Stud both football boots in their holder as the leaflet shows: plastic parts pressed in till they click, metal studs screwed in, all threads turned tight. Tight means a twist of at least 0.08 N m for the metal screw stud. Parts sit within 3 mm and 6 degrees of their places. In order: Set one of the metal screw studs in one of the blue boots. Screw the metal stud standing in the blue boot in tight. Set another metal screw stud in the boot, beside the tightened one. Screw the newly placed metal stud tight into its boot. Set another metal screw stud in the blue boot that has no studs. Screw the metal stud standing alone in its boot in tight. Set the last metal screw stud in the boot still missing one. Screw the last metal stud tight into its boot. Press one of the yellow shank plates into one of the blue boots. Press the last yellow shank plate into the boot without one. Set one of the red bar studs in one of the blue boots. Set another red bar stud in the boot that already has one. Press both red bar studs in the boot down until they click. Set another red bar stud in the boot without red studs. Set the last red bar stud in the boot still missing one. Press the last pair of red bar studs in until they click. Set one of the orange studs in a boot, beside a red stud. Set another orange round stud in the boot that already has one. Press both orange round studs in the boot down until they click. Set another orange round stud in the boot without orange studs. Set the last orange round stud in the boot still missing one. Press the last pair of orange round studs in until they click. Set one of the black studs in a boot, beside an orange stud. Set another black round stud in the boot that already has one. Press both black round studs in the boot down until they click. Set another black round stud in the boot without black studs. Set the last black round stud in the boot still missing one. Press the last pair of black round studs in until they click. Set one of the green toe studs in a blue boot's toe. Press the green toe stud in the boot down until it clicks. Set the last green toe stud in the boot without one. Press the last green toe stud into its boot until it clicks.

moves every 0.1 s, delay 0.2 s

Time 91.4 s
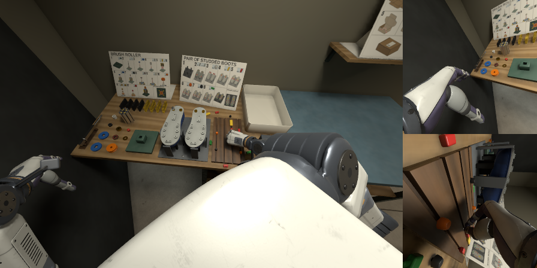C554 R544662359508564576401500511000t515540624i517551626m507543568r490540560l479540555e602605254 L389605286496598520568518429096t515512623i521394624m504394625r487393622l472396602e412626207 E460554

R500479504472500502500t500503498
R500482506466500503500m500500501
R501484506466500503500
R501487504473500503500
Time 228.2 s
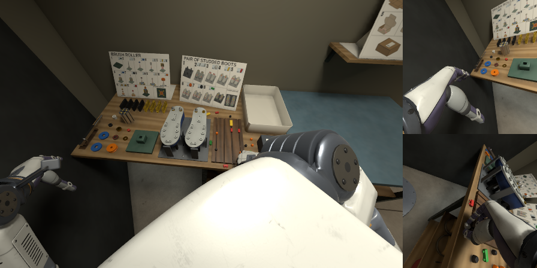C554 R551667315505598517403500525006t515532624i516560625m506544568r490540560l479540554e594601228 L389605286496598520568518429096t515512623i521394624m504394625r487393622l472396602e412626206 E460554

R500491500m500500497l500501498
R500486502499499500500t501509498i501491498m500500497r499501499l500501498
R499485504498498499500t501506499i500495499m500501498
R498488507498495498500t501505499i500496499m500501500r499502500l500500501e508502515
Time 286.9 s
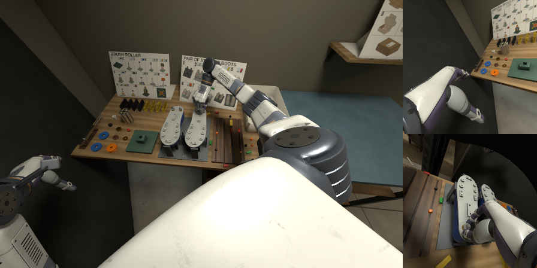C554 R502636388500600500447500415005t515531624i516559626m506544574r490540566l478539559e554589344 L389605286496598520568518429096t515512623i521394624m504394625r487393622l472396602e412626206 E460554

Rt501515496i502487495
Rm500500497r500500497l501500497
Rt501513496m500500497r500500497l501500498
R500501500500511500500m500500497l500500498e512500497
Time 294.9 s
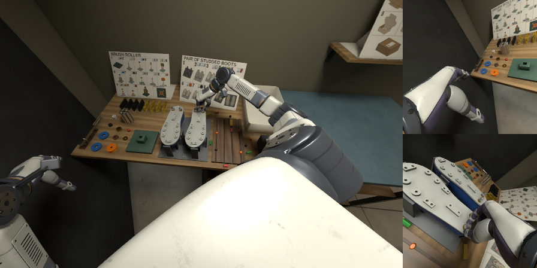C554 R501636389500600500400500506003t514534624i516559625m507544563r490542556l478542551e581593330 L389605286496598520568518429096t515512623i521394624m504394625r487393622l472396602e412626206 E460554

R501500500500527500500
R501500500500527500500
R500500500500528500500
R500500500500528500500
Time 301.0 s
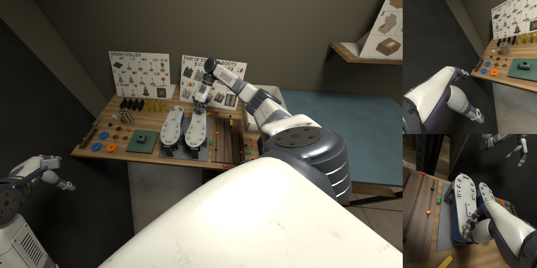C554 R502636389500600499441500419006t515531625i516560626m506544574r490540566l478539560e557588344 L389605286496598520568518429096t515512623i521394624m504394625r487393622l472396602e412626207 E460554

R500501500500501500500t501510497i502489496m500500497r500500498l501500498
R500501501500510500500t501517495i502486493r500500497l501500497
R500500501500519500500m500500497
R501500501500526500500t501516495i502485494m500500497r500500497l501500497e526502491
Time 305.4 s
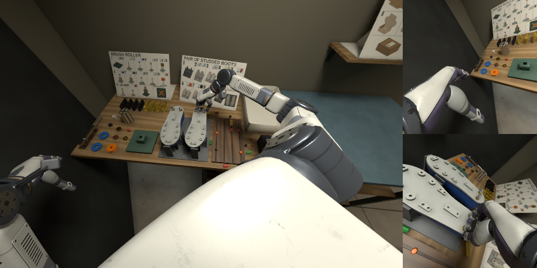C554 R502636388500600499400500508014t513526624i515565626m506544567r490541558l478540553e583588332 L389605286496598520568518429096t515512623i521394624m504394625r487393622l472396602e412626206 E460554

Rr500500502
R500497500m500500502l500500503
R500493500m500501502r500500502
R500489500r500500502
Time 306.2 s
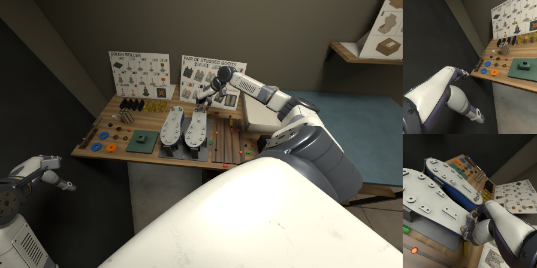C554 R502632388500600499400500508011t514528624i515566626m507543573r490540565l479540559e584586332 L389605286496598520568518429096t515512623i521394624m504394625r487393622l472396602e412626207 E460554

hold
hold
Re498505499
R499500500e493515496
Re489524493
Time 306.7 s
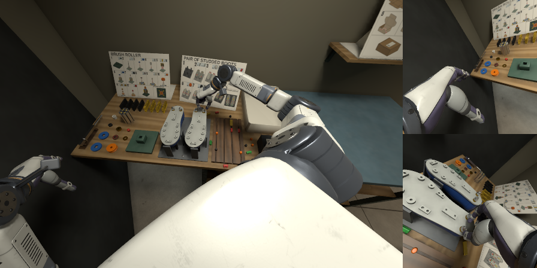C554 R502631388500600499400500508012t514528624i515566626m507543574r490540566l479539560e584586332 L389605286496598520568518429096t515512623i521394624m504394625r487393622l472396602e412626207 E460554

Re486527491
Re484528491
Re481527491
Re485520493
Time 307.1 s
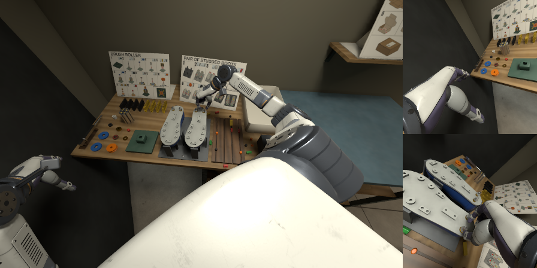C554 R502631388499600499400499508012t514528624i515566626m507543574r490540566l479539560e579596329 L389605286496598520568518429096t515512623i521394624m504394625r487393622l472396602e412626206 E460554

hold
hold
hold
R504492500501503500500t500492500i500508500
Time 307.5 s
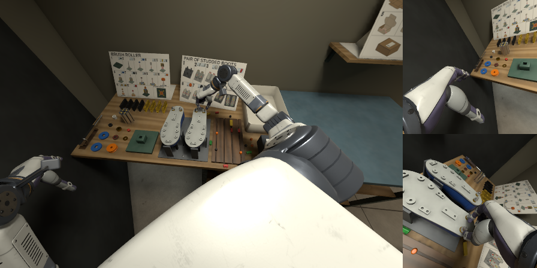C554 R502632388500600499400500508012t514528624i515566626m507543574r490540566l479539560e575601328 L389605286496598520568518429096t515512623i521394624m504394625r487393622l472396602e412626206 E460554

R509486501501509500500t500484500i500515500
R519488500502519499500i500514500
R527497499503529499500e529502477
R534505499504534499500t501497500e531506469
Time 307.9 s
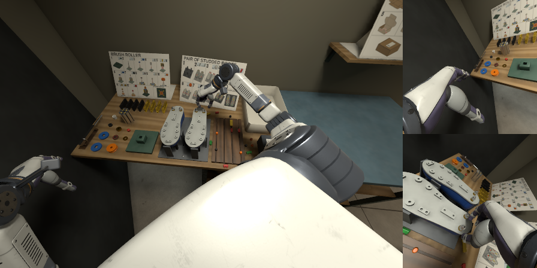C554 R504628389500600500401500516027t514518625i515577626m507543574r490540566l479539560e577600327 L389605286496598520568518429096t515512623i521394624m504394625r487393622l472396602e412626206 E460554

R536509500504535499500e526509467
R537513500504535497500e520510468
R536516500503536497500e512514469
R537518500503536497500e506517470
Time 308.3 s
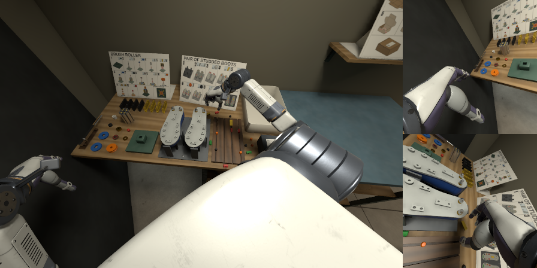C554 R517630389503600505418500557035t515512625i515581626m507543574r490540566l479539560e588602316 L389605286496598520568518429096t515512623i521394624m504394625r487393622l472396602e412626207 E460554

R537520500502536496500
R537523500502536496500
R535525501502536496500
R533530501501536495500
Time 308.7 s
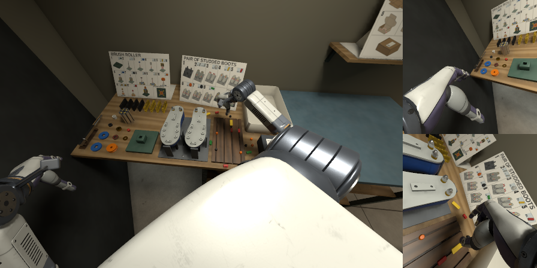C554 R532637389509599505454500589035t515512625i515581626m507543574r490540566l479539560e591608305 L389605286496598520568518429096t515512623i521394624m504394625r487393622l472396602e412626207 E460554

R529533501500534495500
R520532501500526496500
R511527500500518497500
R505517500
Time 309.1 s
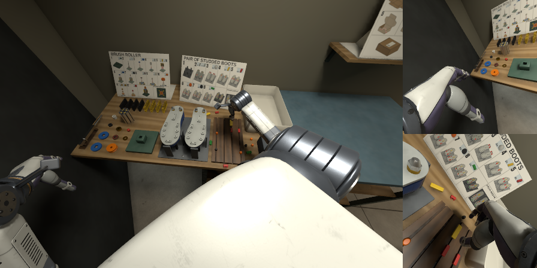C554 R546649389516599500503499600035t515512625i515581626m507543574r490540566l479539560e584617297 L389605286496598520568518429096t515512623i521394624m504394625r487393622l472396602e412626207 E460554

hold
hold
R499500500500500500500
hold
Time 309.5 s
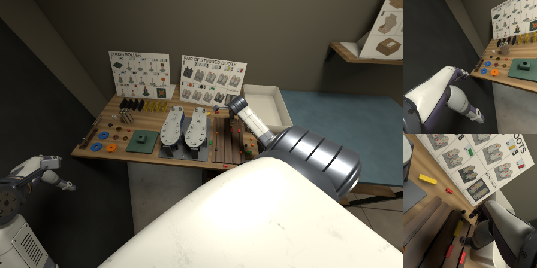C554 R547654388517598499510499599035t515512625i515581626m507543574r490540566l479539560e582619296 L389605286496598520568518429096t515512623i521394624m504394625r487393622l472396602e412626207 E460554

R499505500t500498500i500502500
R499513500499500500500
R499518499
R499518499
R500516499
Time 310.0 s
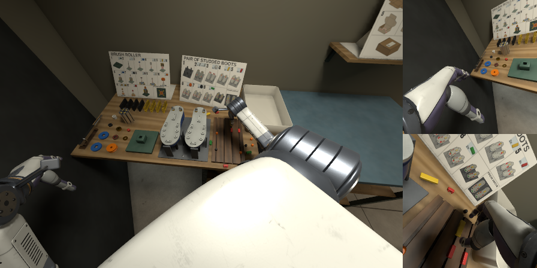C554 R547657388517598498511500599037t515511625i515583626m507543574r490540566l479539560e581620296 L389605286496598520568518429096t515512623i521394624m504394625r487393622l472396602e412626207 E460554

R500513500
R500509500
hold
hold
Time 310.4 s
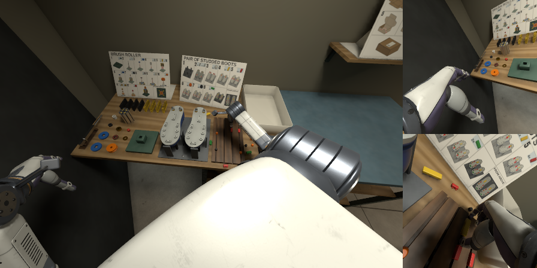C554 R547663388517598498511501599038t515510625i515583626m507543574r490540566l479539560e580621294 L389605286496598520568518429096t515512623i521394624m504394625r487393622l472396602e412626207 E460554

hold
hold
hold
R501499501
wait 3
Rt500505500i500495500
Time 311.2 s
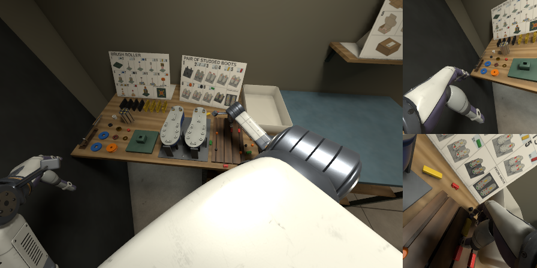C554 R547663388517598498511500599038t515510625i515583626m507543574r490540566l479539560e580621294 L389605286496598520568518429096t515512623i521394624m504394625r487393622l472396602e412626207 E460554

hold
hold
Rt500504500i500495500
Ri500494500
Rt500504500
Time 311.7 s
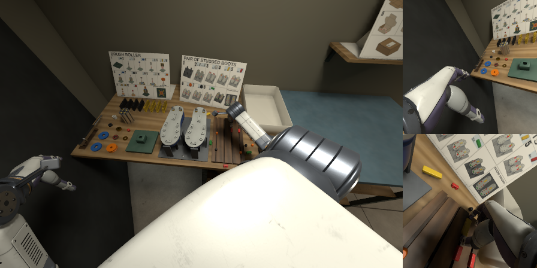C554 R547663388517598498511500599031t515515625i515578626m507543574r490540566l479539560e580621294 L389605286496598520568518429096t515512623i521394624m504394625r487393622l472396602e412626207 E460554

hold
Rt501509499i501492499m500500497r500500498l500500498
Rt501514497i502486497r500500497l500500497
Rt501514497m500500497l501500497
Rt501516497i502484497m500500497r500500497l501500497
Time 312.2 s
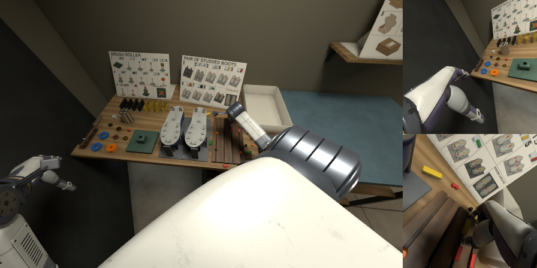C554 R547663388517598498511500599028t515517625i515575626m507544573r490540565l479539559e580621294 L389605286496598520568518429096t515512623i521394624m504394625r487393622l472396602e412626207 E460554

Rm500500497r500500497
Rm500500497l500500497
Rm500500497r499500497
hold
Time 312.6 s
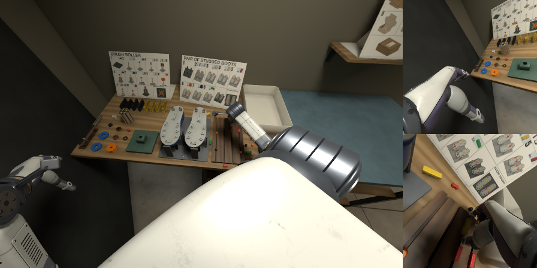C554 R547663388517598498511500599027t515517624i515574625m507544569r491540561l479539555e580621294 L389605286496598520568518429096t515512623i521394624m504394625r487393622l472396602e412626207 E460554

Rm500500497r500501497l500501498
R500497500
R500491500m500500497
R497484498m500501498r499501499l500501499
R491479493
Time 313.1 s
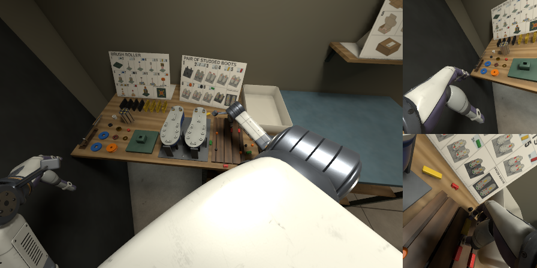C554 R547662388517598498511500599027t515517624i515574625m507544564r491541557l479540552e580621294 L389605286496598520568518429096t515512623i521394624m504394625r487393622l472396602e412626207 E460554

R481475487
R469471482r500502499l500501499
R458468479
R450465478500501499500e475505518
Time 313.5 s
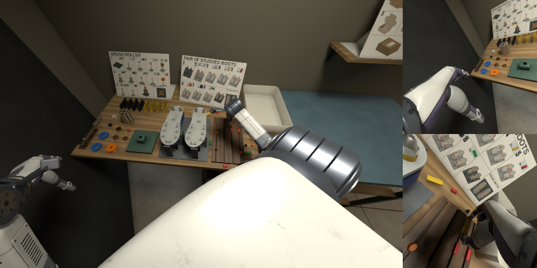C554 R542654385517599498511500599028t515517624i515574625m507545563r490542557l478541551e579621295 L389605286496598520568518429096t515512623i521394624m504394625r487393622l472396602e412626207 E460554

R445466480
R442467483
R440469486
R438470489
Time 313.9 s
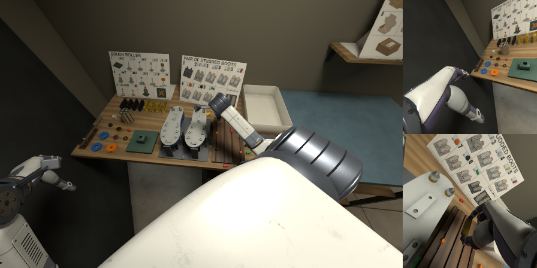C554 R523641377518598499512499599028t515517624i515574625m507545563r490543556l478542551e571623300 L389605286496598520568518429096t515512623i521394624m504394625r487393622l472396602e412626207 E460554

R438473493499501500500
R436476496
R435479500e434492518
R434483503e432490511
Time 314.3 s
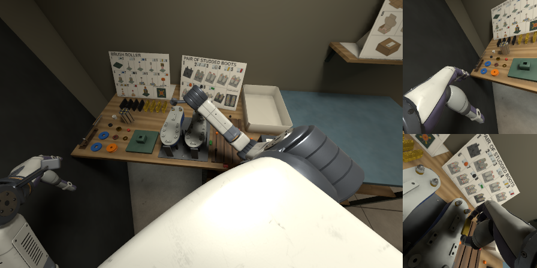C554 R499629374518598498512500599028t515517624i515574625m507545563r490543556l478542551e551624311 L389605286496598520568518429096t515512623i521394624m504394625r487393622l472396602e412626207 E460554

R433491507500500499500e435487507
R435503511t502516498i501485497e444485506
R448514512e460488502
R466523509e478495497
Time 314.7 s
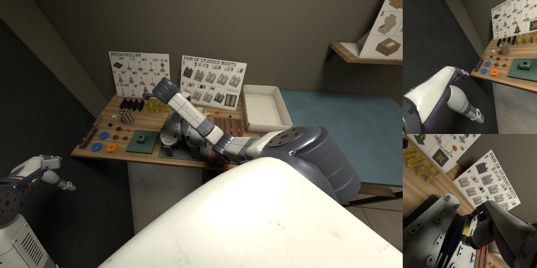C554 R473624375519598497513500599028t515517624i515574625m507545563r490543556l478542551e525620317 L389605286496598520568518429096t515512623i521394624m504394625r487393622l472396602e412626207 E460554

R485522505
hold
R501504500
hold
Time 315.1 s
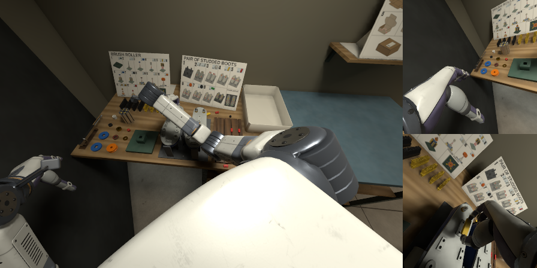C554 R460631378520598497513500599028t516517624i515574625m507545563r490543556l478542551e514617317 L389605286496598520568518429096t515512623i521394624m504394625r487393622l472396602e412626206 E460554

R500501500
R500501501500501500500
hold
R501501500
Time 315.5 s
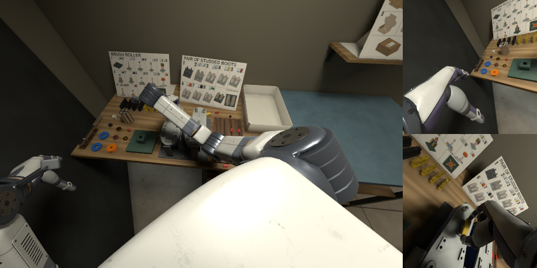C554 R460631379519598498513500599028t516517624i515574625m507545563r490543556l478542551e514617317 L389605286496598520568518429096t515512623i521394624m504394625r487393622l472396602e412626206 E460554

R501503501
R501505501499501499500
R501506501
R500505501
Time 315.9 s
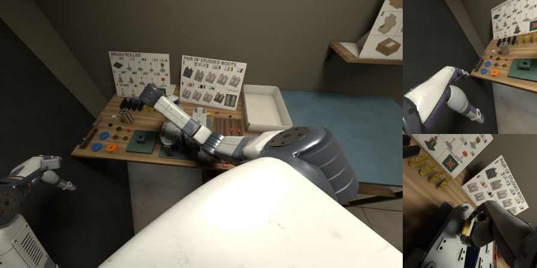C554 R461632379519598497513500599028t516517624i515574625m507545563r490543556l478542551e514617316 L389605286496598520568518429096t515512623i521394624m504394625r487393622l472396602e412626207 E460554

R499504501
R499502500
R500501500
R501501501
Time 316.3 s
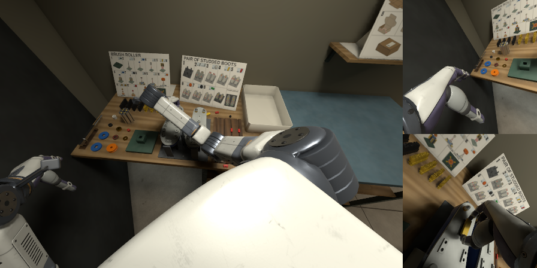C554 R461634379520598496514501599028t516517624i515574625m507545563r490543556l478542551e514617316 L389605286496598520568518429096t515512623i521394624m504394625r487393622l472396602e412626207 E460554

hold
R502501500t500516497
R501501499
R500501499
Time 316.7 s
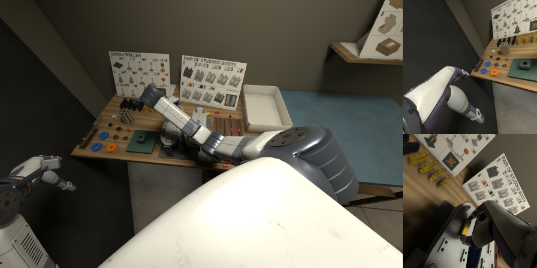C554 R461634379520598496514501599028t516517625i515574625m507545563r490543556l478542551e514618316 L389605286496598520568518429096t515512623i521394624m504394625r487393622l472396602e412626207 E460554

hold
R500502500
hold
hold
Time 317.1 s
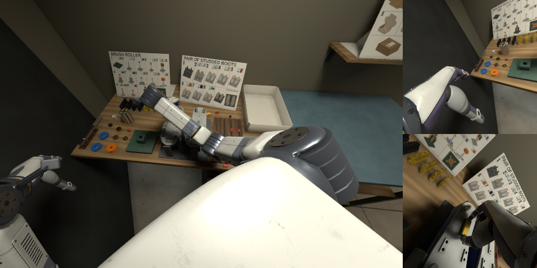C554 R461634379520598496514501599028t515517624i515574625m507545563r490543556l478542551e514618316 L389605286496598520568518429096t515512623i521394624m504394625r487393622l472396602e412626206 E460554

R500500501
hold
hold
Rt501520496i503481496l500500501
Rt502531492i504471491r500500501
